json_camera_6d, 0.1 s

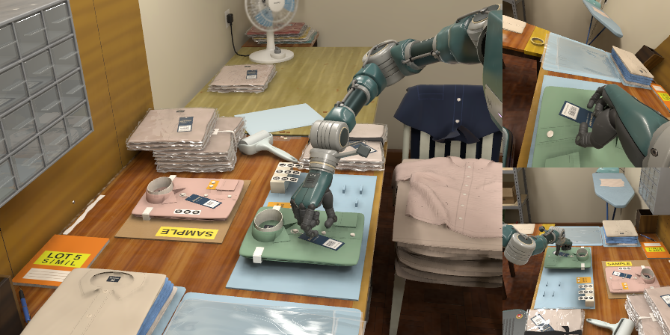R 157 147 1384, 20 94 27, -67 33 -66, 18, tips 17 23 106, 17 70 108, 6 43 74, -10 40 66, -21 39 59. Base. Camera 796, -7 -90 -43
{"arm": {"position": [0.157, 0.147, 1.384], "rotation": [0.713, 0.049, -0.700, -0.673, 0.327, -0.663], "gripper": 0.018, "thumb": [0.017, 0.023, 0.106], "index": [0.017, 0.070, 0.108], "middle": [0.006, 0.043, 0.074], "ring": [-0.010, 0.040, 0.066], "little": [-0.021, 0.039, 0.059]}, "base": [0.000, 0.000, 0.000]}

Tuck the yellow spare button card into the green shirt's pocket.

{"arm": {"position": [0.145, 0.123, 1.418], "rotation": [0.501, 0.180, -0.846, -0.855, 0.250, -0.454], "gripper": 0.010, "thumb": [0.017, 0.029, 0.106], "index": [0.017, 0.067, 0.108], "middle": [0.006, 0.043, 0.074], "ring": [-0.010, 0.040, 0.066], "little": [-0.021, 0.040, 0.058]}, "base": [0.000, 0.000, 0.000]}
